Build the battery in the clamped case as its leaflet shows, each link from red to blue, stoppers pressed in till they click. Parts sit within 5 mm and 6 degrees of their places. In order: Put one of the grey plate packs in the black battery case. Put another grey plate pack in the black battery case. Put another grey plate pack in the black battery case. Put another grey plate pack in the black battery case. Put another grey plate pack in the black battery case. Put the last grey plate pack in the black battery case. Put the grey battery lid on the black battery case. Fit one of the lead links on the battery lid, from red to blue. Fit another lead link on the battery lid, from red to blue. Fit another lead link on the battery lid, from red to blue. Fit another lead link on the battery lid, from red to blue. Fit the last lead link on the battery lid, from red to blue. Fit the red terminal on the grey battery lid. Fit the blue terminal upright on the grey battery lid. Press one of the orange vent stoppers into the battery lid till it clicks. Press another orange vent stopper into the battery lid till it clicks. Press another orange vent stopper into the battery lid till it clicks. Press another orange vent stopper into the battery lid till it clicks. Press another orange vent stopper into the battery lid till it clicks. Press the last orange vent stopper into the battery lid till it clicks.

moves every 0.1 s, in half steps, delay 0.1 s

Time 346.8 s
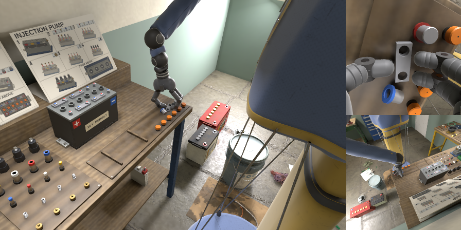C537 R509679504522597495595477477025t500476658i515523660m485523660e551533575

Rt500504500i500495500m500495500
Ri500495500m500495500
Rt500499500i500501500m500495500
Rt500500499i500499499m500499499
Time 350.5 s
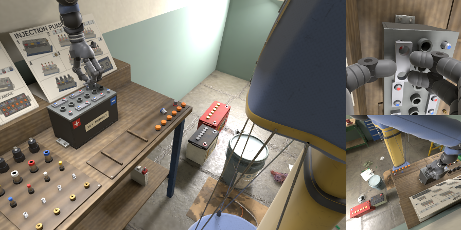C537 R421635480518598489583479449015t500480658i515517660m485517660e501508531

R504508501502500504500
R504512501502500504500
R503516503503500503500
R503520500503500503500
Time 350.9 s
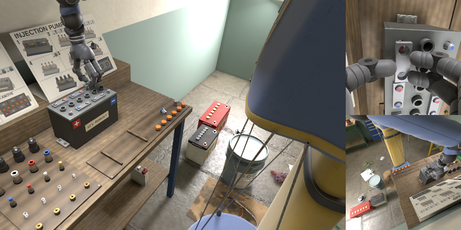C537 R420636480516598490584481449015t500480658i515517660m485517660e501508532

R503520500
R504516501
R504510501
hold
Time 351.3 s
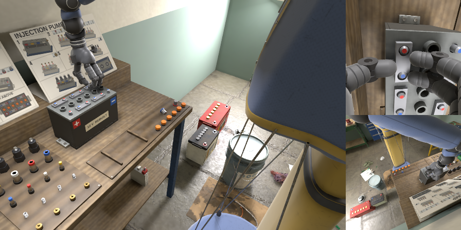C537 R420640480515598491584483448015t500480658i515517660m485517660e501511531

hold
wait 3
R506500503
hold
hold
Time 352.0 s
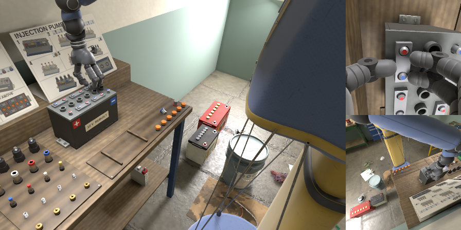C537 R420641480515599491584483448015t500480658i515517660m485517660e501511531

hold
Rt500502499i500498499m500498499
Rt500501500i500499500m500499500
Rt500498500i500502500m500502500
Rt500497500i500503500m500503500
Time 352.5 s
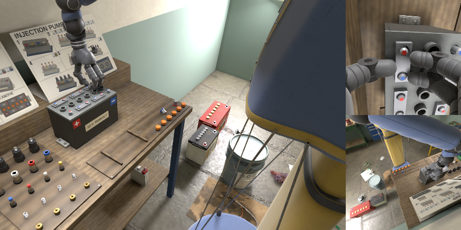C537 R420641480515599491584483448015t500480658i515517660m485517660e501511532

Rt500495500i500505500m500505500
Rt500497500
Ri500503500m500503500
hold
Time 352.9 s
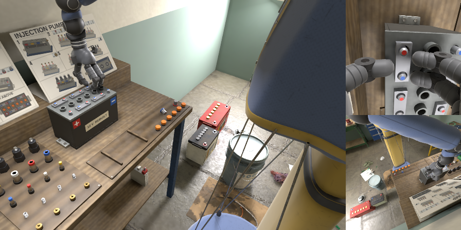C537 R420641480515599491584483448024t500475658i515521660m485521660e501511532

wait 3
R504498501
R504496501
R503492503
R503478500
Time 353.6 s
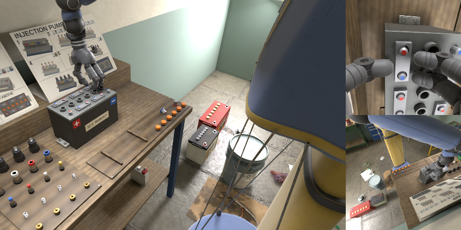C537 R421640480515599491584483448026t500475658i515523660m485523660e501511532

R503454500
R503444500
R503450503
R506470503
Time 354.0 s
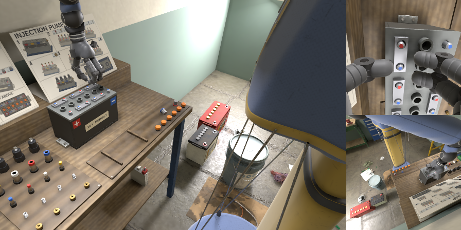C537 R420633480514599492584483448026t500475658i515523660m485523660e502506533

hold
R504500501
hold
hold
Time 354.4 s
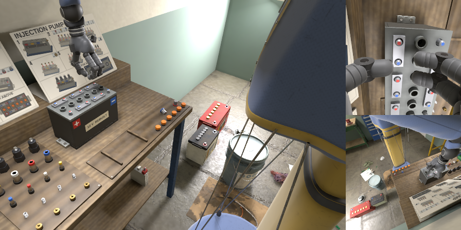C537 R421629481515599492584483448026t500475658i515523660m485523660e502504534

Rt500498503i500503503m500503503
Rt500488512i500517513m500517513
Rt500463520i500541520m500541520
R503500500t500447516i500551515m500551515
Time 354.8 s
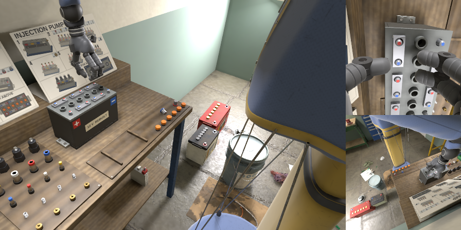C537 R421629481515599492584483448044t500467667i515534670m485534669e502504534

Rt500449505i500544505m500544505
hold
Rt500486497i500515497m500515497
hold
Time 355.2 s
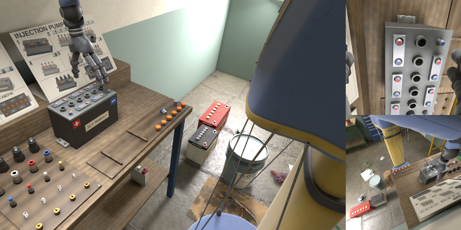C537 R420629480515599491584483448151t500411677i515584680m485584680e502504533

hold
R531496511500488500500t500509500i500492500m500492500
R563490518500474503500t500512500i500488500m500488500e512484514
R597488532500460503500t500512500i500489500m500489500e529466536
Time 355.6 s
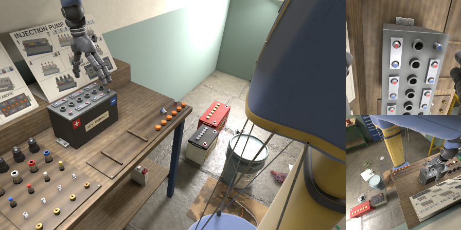C537 R424628482515599493587483453148t500414677i515584679m485584679e503503535

R620490537500448503500t500509499i500490499m500490499e539464546
R631502540500442503500t500507500i500489500m500489500
R627512538500442503500t500505500i500489500m500489500
R625530540500444503500t500506500i500488500m500488500
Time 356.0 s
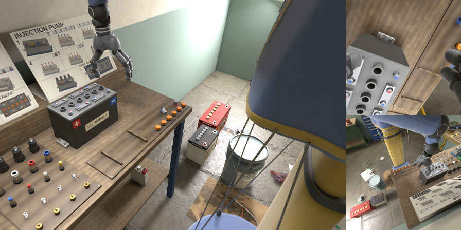C537 R448627489513599499598487488122t500426677i515570678m485570678e515495548

R622542537499442504500t500507500i500489500m500489500
R622556537497442503500t500508500i500489500m500489500
R621562536499442501500t500508500i500488500m500488500e539520537
R621568536499444501500t500508500i500488500m500488500e549552544
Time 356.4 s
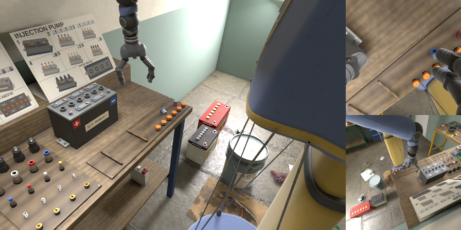C537 R472637497510599503595490529100t500434677i515556678m485556678e528494561

R620568537497444503500t500509500i500488500m500488500e565562554
R621570538497444503500t500509500i500488500m500488500e565556548
R618566538496442504500t500509500i500488500m500488500
R621570536497442503500t500509500i500488500m500488500
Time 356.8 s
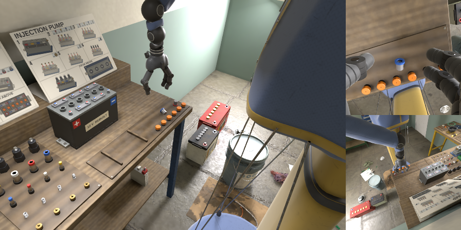C537 R494649503506600505579492561077t500444677i515543678m485543678e543504573

R614566534497446503500t500511500i500488500m500488500
R593554528496456502500t500512500i500487500m500487500e576556537
R567538520496468502500t500512500i500494500m500494500e576564531
R538520512497482500500t500513500i500494500m500494500e546548516
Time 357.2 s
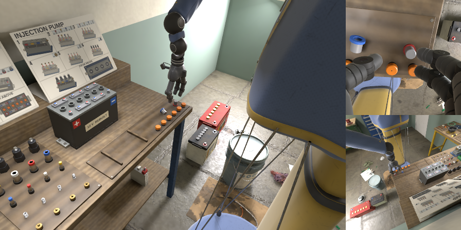C537 R517663510502600504548495588046t500458677i515527678m485527678e561513582

R514508505t500513500i500496500m500496500e507520501
Ri500499500m500499500
Rt500503499i500496499m500496499
Rt500504500i500499500m500499500
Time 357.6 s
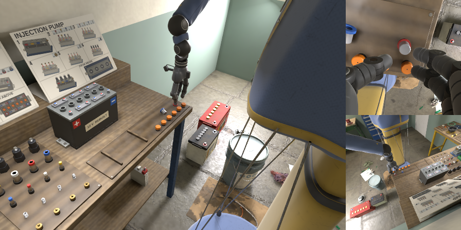C537 R520665511502600504543496590029t500472677i515523678m485523678e569519585

Rt500503499i500498499m500498499
R503504503t500507498i500496499m500496499
R496514504t500502500i500499500m500499500e487520493
R492526506501500501500t500504499i500497499m500497499e494540494
